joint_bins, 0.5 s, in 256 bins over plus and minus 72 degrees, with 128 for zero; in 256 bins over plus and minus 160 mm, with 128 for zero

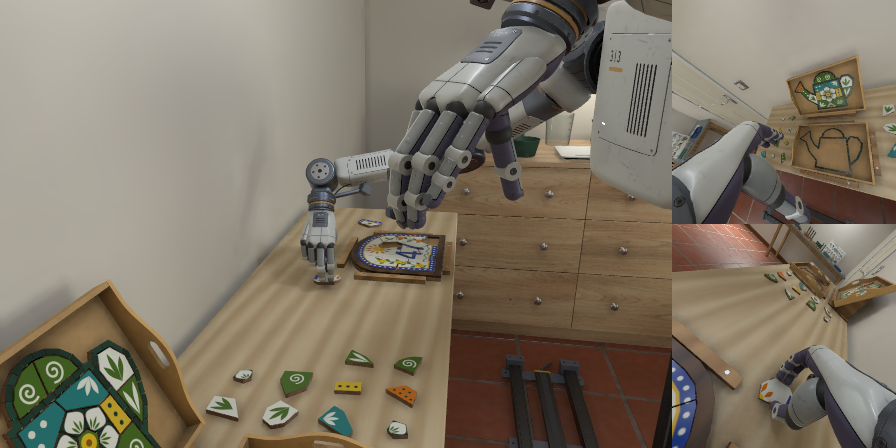R joints 40 39 -34 51 87 -81 -93, 565 -361 824, -1 -1 -100, 11 99 -1, 31, tips 15 24 124, 24 70 125, 6 70 125, -10 40 66, -21 39 60. L joints 94 76 -70 129 70 -98 70, 459 337 1203, 0 0 -100, -92 -39 0, 96, tips 15 12 123, 21 -106 124, 4 -106 125, -13 -107 122, -28 -104 102. Torso joints 780. Base. Camera 577 781 1338, -3 -94 -33, -100 4 -3

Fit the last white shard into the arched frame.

128 127 128 127 128 128 127 75 128 128 128 128 123 128 128 123 128 128 128 128 128 128 128 128 128 128 128 128 128 128 255 128 128 128 128 128 128 128 128 128 128 128 128 128 128 128 128 128 128 128
